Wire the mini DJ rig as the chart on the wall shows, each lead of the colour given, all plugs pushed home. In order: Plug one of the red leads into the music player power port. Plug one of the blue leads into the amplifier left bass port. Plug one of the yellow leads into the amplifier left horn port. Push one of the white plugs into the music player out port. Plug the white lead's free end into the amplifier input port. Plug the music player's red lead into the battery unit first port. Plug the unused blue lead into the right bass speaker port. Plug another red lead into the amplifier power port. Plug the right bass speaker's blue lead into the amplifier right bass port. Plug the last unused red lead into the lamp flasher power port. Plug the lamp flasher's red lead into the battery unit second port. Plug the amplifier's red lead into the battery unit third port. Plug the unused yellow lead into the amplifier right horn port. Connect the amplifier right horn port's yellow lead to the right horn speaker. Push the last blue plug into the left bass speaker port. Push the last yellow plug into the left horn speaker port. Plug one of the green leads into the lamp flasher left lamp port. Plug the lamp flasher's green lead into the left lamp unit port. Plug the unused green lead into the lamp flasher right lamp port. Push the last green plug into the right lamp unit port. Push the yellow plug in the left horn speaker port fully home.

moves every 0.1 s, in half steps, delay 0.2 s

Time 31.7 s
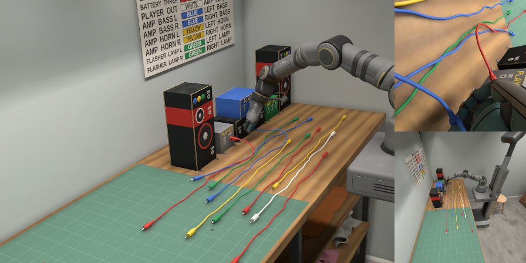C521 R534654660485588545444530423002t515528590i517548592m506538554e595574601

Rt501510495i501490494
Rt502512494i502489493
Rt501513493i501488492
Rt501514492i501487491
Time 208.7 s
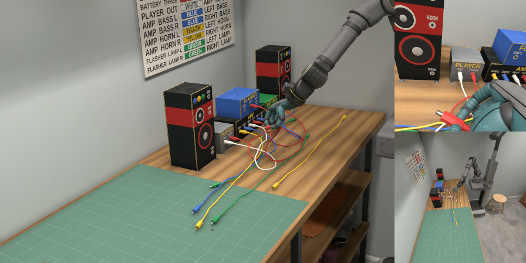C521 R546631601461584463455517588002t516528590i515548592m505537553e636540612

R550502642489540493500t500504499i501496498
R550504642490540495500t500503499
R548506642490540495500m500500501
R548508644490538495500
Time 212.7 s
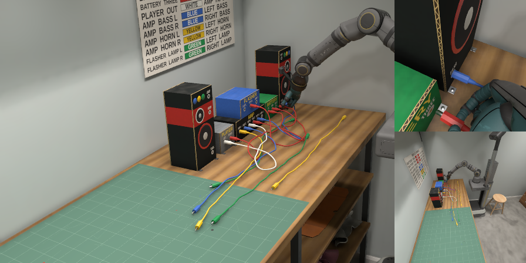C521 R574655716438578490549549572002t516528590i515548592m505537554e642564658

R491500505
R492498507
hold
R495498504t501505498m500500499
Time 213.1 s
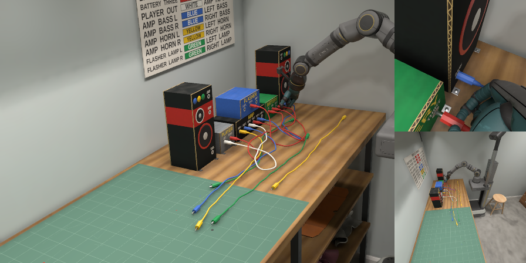C521 R572655716439578489549549572002t516528590i515548592m505537554e641565658

Rt501506498i501494497
R496500501t501507498
Rt501508497i501493496
Rt502509497i502492496
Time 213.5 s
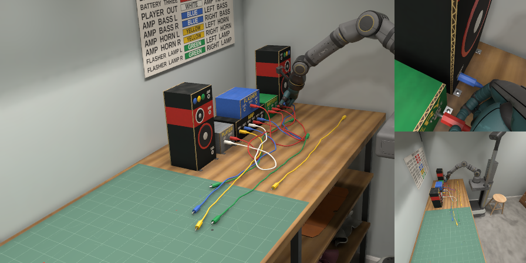C521 R572655717439578489549549572002t515528590i515548592m505537553e641566659

R496500501t502513494i502488493
R492498501501502504500t502515493i503486491
R488498502504504505500i502485490
R484496504505504507500t503514492
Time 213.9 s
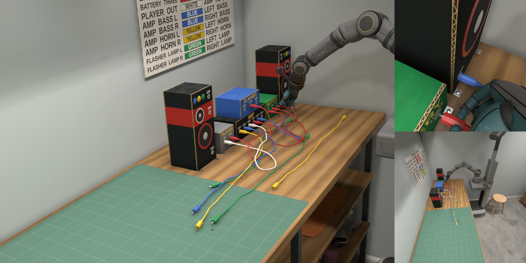C521 R572655717438578489549549572001t515529590i517548592m506537553e641566659

R484496504505504507500
R483496506
R481496507
R480498509
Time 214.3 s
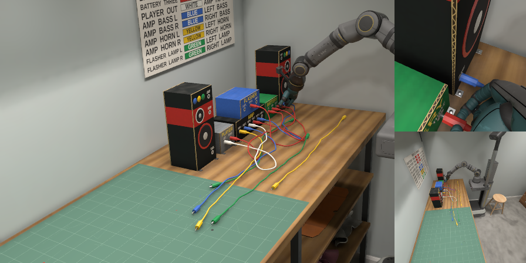C521 R571655717436577492549549572001t514529589i515548591m506537553e640566658

hold
R483498506
hold
hold
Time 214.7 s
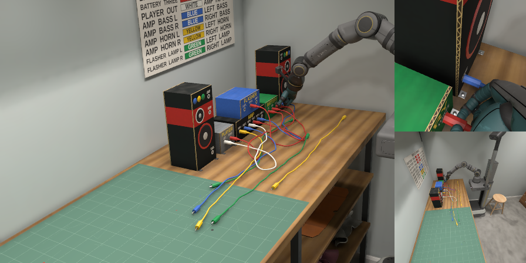C521 R570655718435576493549549572001t514529589i515548591m506537553e640566658

hold
R494498502t502507497i502492496
R499498503t501500500i500499500
R501500502t500499500i500501500
R501498502t500498500i499501500
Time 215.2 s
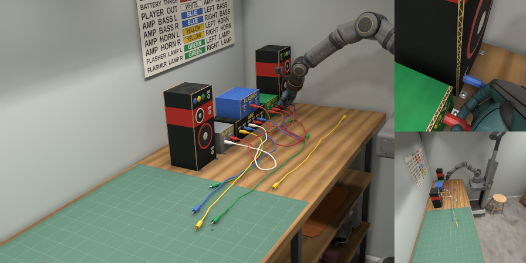C521 R570655718435576493549549572001t514529589i516548592m506537553e640567658

R507492502t500498500i500501499
R518482502499498498500t500498500i500502500
R529470502501496497500t500498500i500502499
R538460499504490494500t500498500i499504500m500500502
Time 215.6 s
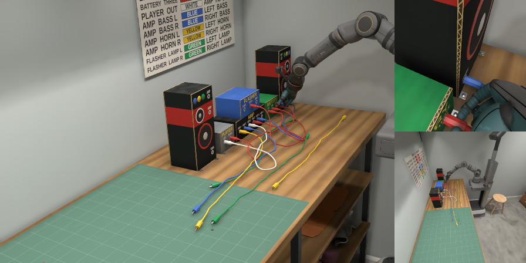C521 R570654718435576493549549572004t514527589i515550592m506537553e640566658

R542458498509482488500t500497501i499504500m500500505
R545460494515472482500
R544464492519466476500i500502500m500500505
R545468490520462473500m500500504
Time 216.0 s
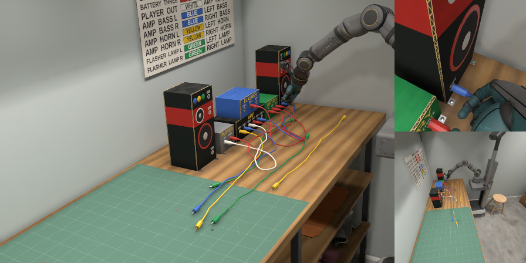C521 R576649718438578491546545577009t514524590i515554592m506537556e644561657

R546472487522462473500t501500500m500499504
R548476485521462471500
R547478483521464471500
R546480479521466471500
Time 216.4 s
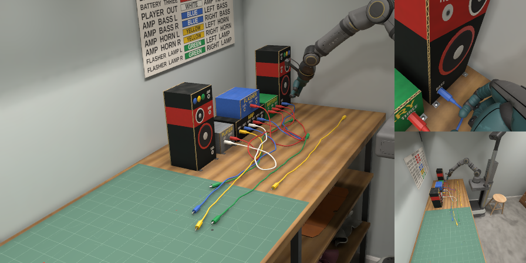C521 R583644717452587490534529589010t514523590i515556592m505537561e648554654

R546484479523466468500
R547486477523466468500
R547488477522468466500
R547490477522468466500
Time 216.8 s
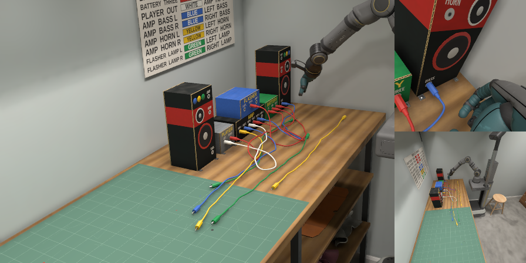C521 R591641713469595493520513597010t515523590i515556592m505536562e649548648

R547492477522468466500
R547494477520468467500
R548494474519468465500
R548496474517468466500
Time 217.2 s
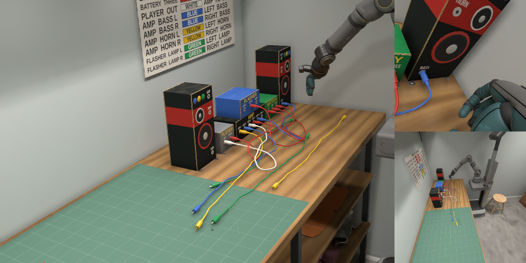C521 R600640710487599501503499600010t515523590i515556592m505536562e649543642

R548498474517466466500
R548500474517466466500
R548502474515464465500
R547504472513464465500
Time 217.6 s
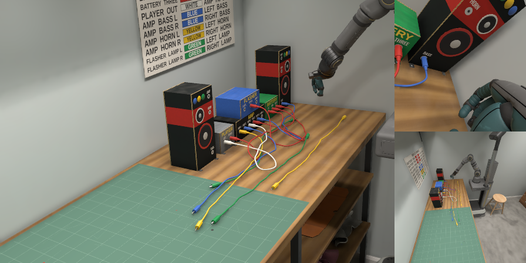C521 R608639706504599511484490598010t515523590i515556592m505536562e651540637

R548504474514462467500
R548506474512462468500
R548508474511460471500
R548512474509460471500
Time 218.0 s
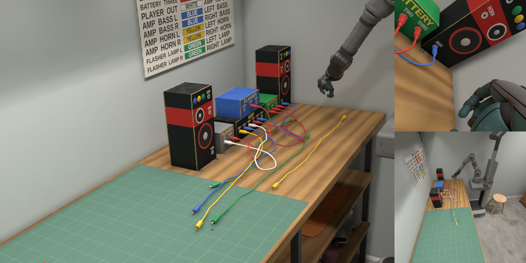C521 R616640702519596521462487592010t515523590i515556592m505536562e653537633

R548516474507458474500
R548520474506456476500
R545526477507454478500
R540532481506454481500
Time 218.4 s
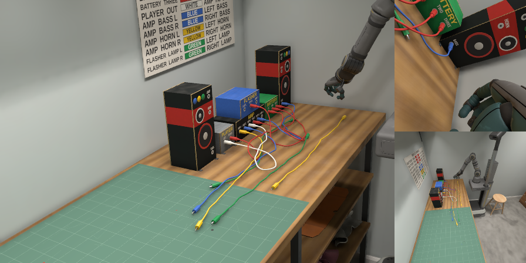C521 R624641698528591532441490580010t515523590i515556592m505536562e656535630

R531538485505454483500
R520540491502458489500
R511532494501470491500
hold
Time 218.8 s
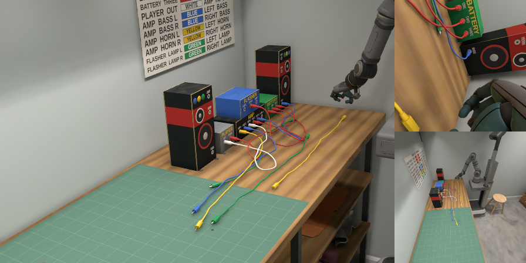C521 R630646696528586542422495563010t515523590i515556592m505536562e658535632

hold
R500502500500498500500
hold
hold
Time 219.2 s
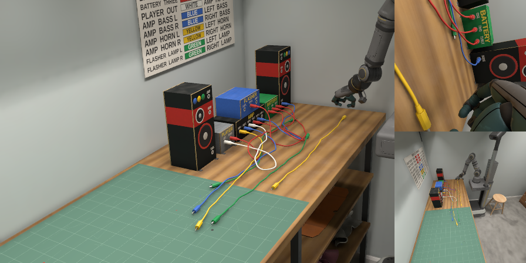C521 R631649695526586545416497555010t515523590i515556592m505536562e659537636

hold
R497516497
R493536492
R492556490500498500500
R493566492
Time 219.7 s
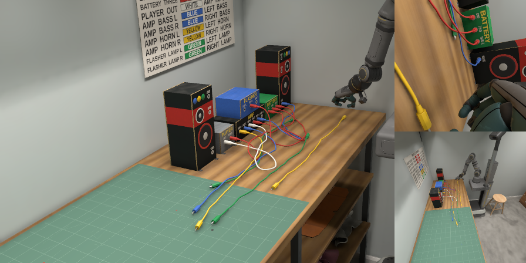C521 R631650695526586545416497554010t515523590i515556592m505536562e659537636

R496560495e480542556
R497548499
R500528500
hold
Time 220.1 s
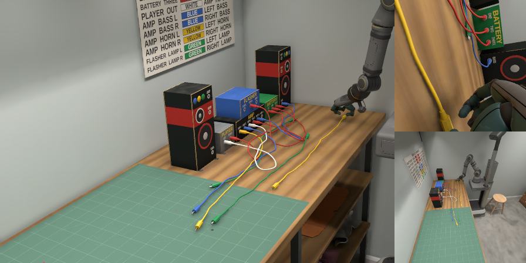C521 R630659693525586545416497554010t515523590i515556592m505536562e654543644

hold
Rt500499501
Rt500502501i500497500
Rt501504501i501495500
hold
Ri500495500
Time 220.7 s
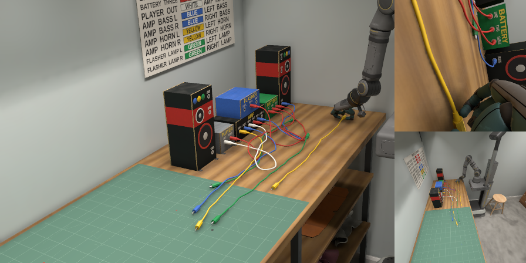C521 R630662693525586545416496554010t514524590i514556591m505536562e654545647

Ri500495500
hold
Rt501497500i501496500
Rt501499500i500499500
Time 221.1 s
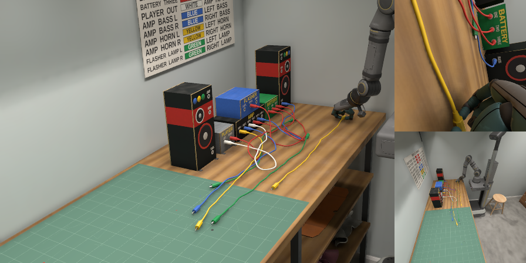C521 R630662693525586545416496554004t514527590i515551591m506536562e654545647

Rt501503498i501497498m500500498
Rt501507497i501495497m500500497
hold
Ri501494498m500500497
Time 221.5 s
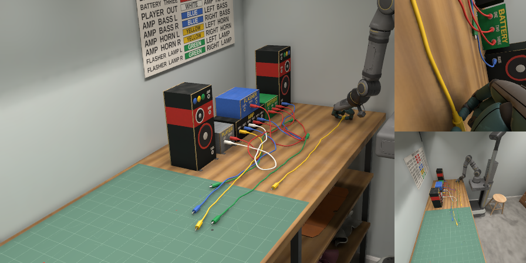C521 R630662694525586545416496554003t514527589i515549590m506536561e654545647

Rm500500497
R500498500
R499492498t501506498i501493498m500500497
R499482498
R497468497i501494498m500500497
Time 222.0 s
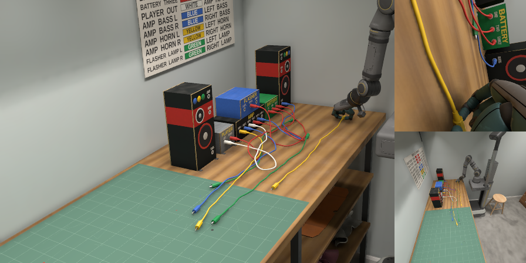C521 R630662694525586545416496554002t514528589i516549590m506536557e654545647

R496454495t501503499i501497498
R495446493i500498499m500501499
R495446493t500502500
R496452495
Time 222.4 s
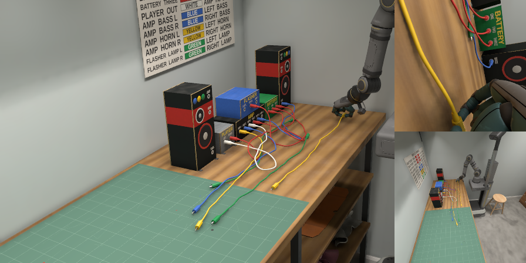C521 R629658693525586545416497554002t514528590i516548591m506536554e655542644

R497468499m500500501
Rt501504499i501496499
R500494500
hold
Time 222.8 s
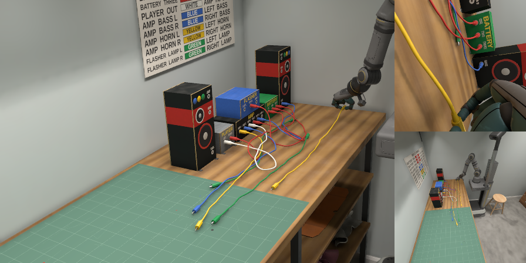C521 R629650692525586545416497554003t514527590i515549591m506537554e658537636

hold
hold
R492484503501490502500
R483468506501480502500
R465452509501468502500
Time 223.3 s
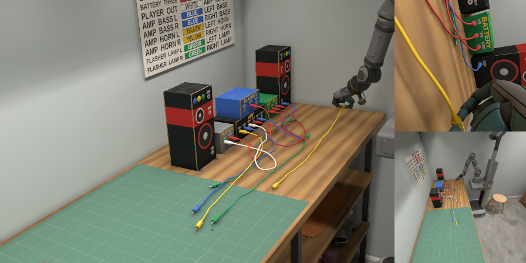C521 R629650692525586545416497554002t515528590i516548592m506537555e658536635

R450446508499460504500
R438450499499454504500
R433458490499452504500
R430470483501450504500
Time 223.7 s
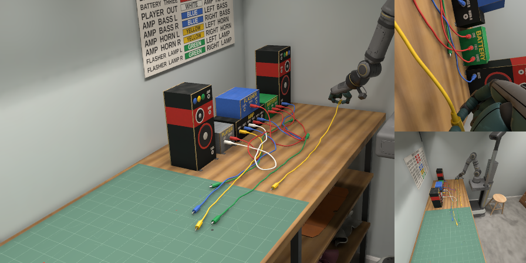C521 R624644693517586548409495541002t515528590i516548592m506537555e662534631

R430480479499448504500
R428488477499448504500t500505498i500496497
R425494481499448504500t500504498
R421498482498448505500i500496498
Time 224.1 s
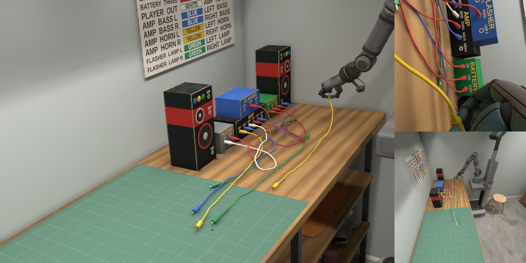C521 R613638691502586551401493516002t515528590i516548592m506537555e664533630

R418502485498448505500
R419504487498446505500
R417508490498446505500
R416510490498446505500
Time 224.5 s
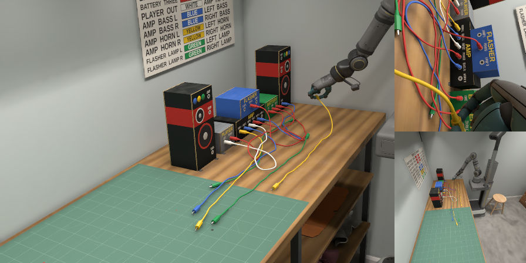C521 R600637688486586549401491487002t514528590i515548592m506537555e665536636

R416514492498448505500i501496498
R416520492497448503500
R420524495497448503500m500500499
R420530497497448503500
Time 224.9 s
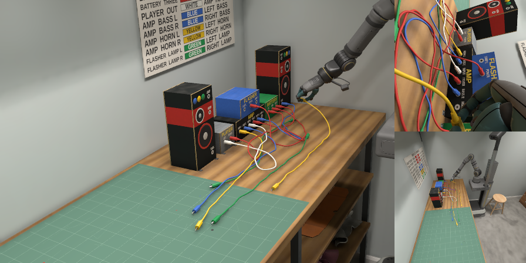C521 R586639686470586541409488460002t514528590i515548592m506537555e662542646

R421534499497448503500t501505498i501495497
R424540502497448503500t501506498i501494497m500501499
R426544506496448501500t501507497i501493496
R432548512496454501500
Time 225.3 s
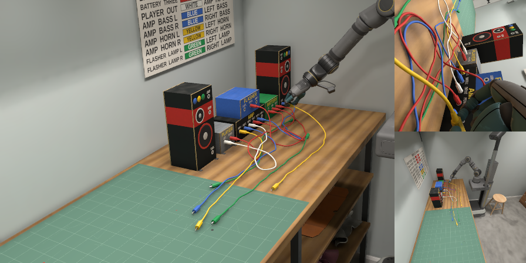C521 R572643685458586529424485436002t514528590i516548592m506537554e654551654

R440548516498462501500t500508497i501492496
R455542516498474501500
R467530514
R482518509
